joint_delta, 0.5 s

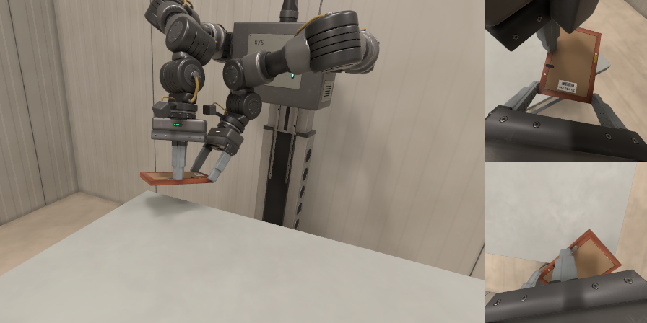R joints 101 -7 -121 66 -54 14 -43, 630 33 922, 19 13 -97, 52 -86 -2, 0. L joints 91 6 -109 112 -74 -44 164, 538 32 896, 61 -13 -78, -44 -87 -20, 99. Torso joints 730. Camera 1044 426 1161, -82 -46 -34, -51 85 8

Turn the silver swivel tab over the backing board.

R522505455537545513332501 L500499499501497498506490
